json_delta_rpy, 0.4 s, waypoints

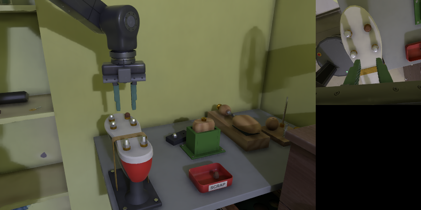R 509 -93 239, -1 0 -100, 69 -72 0, 32. Camera 31 -525 479, 77 53 -35, 56 -83 -1

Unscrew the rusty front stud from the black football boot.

{"arm": {"position": {"x": 49.4, "y": 42.2, "z": -8.1}, "rotation": {"roll": 0.2, "pitch": 0.1, "yaw": 10.9}}}
